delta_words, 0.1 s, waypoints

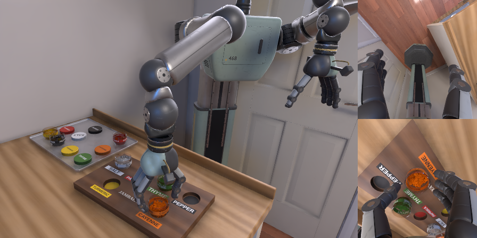R -31 431 496, 0 100 -1, -93 -1 -37, 70, tips 0 -44 145, 23 41 147, 0 43 146, -23 41 147. L 423 227 717, 0 100 0, -97 0 -23, 126, tips 0 76 145, 23 -74 147, 0 -74 147, -23 -74 147. Base. Camera 502, 2 39 92, 100 -5 0

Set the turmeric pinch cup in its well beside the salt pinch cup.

R left 1 up 14 tipaway 1 cw 1 close 2t500501500i500500500m500498500r500500500 L right 0 tipaway 0 B500500500
